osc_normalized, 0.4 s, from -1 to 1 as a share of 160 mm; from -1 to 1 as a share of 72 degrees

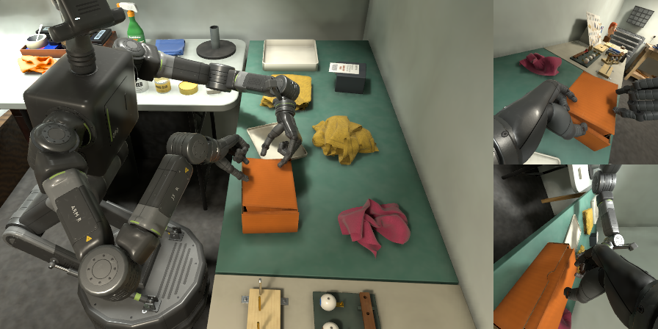R 465 -72 907, 67 7 -74, -13 99 -2, 33, tips 15 13 125, 15 80 126, 6 43 74, -10 41 66, -21 39 60. L 533 13 879, -48 -61 -63, -80 61 2, 33, tips 15 -14 124, 16 -79 126, 6 -43 74, -10 -40 66, -22 -39 59. Base. Camera 606 -821 1609, -13 73 -67, 99 15 -3

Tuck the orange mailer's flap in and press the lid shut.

[0.040, -0.028, -0.200, -0.006, 0.022, -0.001, 0.30, 0.000, 0.000, 0.000, 0.000, 0.000, 0.000, 0.000, 0.000, 0.000, 0.000, 0.000, 0.000, 0.000, 0.000, 0.000, 0.000, -0.001, 0.049, 0.000, 0.000, 0.000, 0.34, 0.000, 0.000, 0.000, -0.006, 0.002, -0.007, 0.000, 0.000, 0.000, 0.000, 0.000, 0.000, 0.000, 0.000, 0.000, 0.000, 0.000, 0.000]
